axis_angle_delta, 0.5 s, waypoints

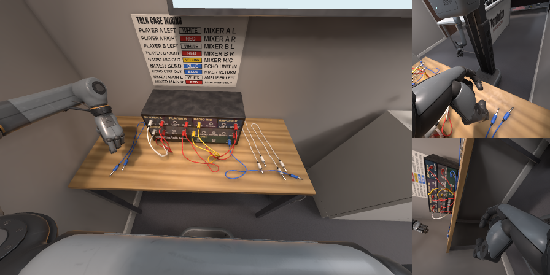R 87 -146 736, 21 96 19, 87 -9 -49, 13, tips 17 26 108, 26 67 109, 6 44 75, -13 41 67. L 424 400 977, -17 31 -94, 60 78 15, 12, tips 17 -27 108, 26 -66 109, 6 -44 75, -13 -40 67. Base. Head 2 52. Camera 125 2 1442, 61 2 -79, 3 -100 0

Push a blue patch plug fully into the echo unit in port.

right position: 0.0 0.0 0.0; thumb: 0.0 -0.1 0.1; index: 0.0 0.0 0.0; middle: 0.0 0.0 0.0; ring: 0.0 0.0 -0.1
left position: 3.9 1.7 -5.6; rotation: -0.09 0.09 0.99 33.4; thumb: 0.0 0.0 0.0; index: 0.0 -0.1 0.0; middle: 0.0 0.0 0.0; ring: 0.0 0.0 0.0
base: 0.0 0.0 0.0
head: -0.1 0.0
